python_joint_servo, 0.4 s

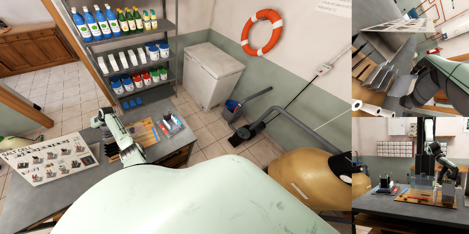R joints 3 35 60 28 -62 -81, 811 46 153, 37 -18 -91, 44 90 0, 51, tips 20 8 149, 20 104 150, 8 53 81, -13 49 72. Torso joints 831. Base. Camera 84 -49 940, 43 -39 -82, -67 -74 0
arm.servo_j([0.049, 0.618, 1.047, 0.497, -1.084, -1.408])
arm.gripper.move(0.051)
arm.move_thumb(0.020, 0.008, 0.149)
arm.move_index(0.020, 0.104, 0.150)
arm.move_middle(0.008, 0.053, 0.081)
arm.move_ring(-0.013, 0.049, 0.072)
torso.move(0.831)
base.move(0.000, 0.000, 0.000)

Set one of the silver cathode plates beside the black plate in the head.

arm.servo_j([0.029, 0.594, 1.147, 0.405, -1.099, -1.245])
arm.gripper.move(0.036)
arm.move_thumb(0.020, 0.013, 0.149)
arm.move_index(0.020, 0.099, 0.150)
